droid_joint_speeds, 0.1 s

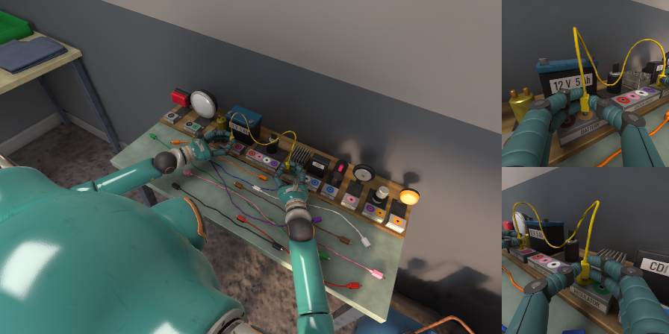R joints 22 24 -27 94 -156 6 -93, 570 -75 61, 84 54 -5, 54 -84 9, 7, tips 0 -13 144, 12 11 146, -12 12 146. L joints 17 29 -21 98 -157 7 -89, 570 154 66, 89 -45 -6, -45 -89 -9, 7, tips 0 12 145, 12 -11 146, -12 -13 147. Torso joints 476. Base. Camera 12 -221 729, 57 29 -77, 50 -86 5

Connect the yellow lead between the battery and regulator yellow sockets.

[-0.03, -0.07, 0.03, -0.04, -0.05, 0.06, -0.03, 1.00, 0.000, 0.016, -0.010, 0.000, -0.015, -0.010, 0.000, -0.010, -0.010, -0.02, -0.06, 0.03, -0.09, 0.45, -0.03, -0.51, 1.00, 0.000, 0.000, 0.000, 0.000, 0.000, 0.000, 0.000, 0.010, -0.005, -0.002, 0.000, 0.000, 0.00]
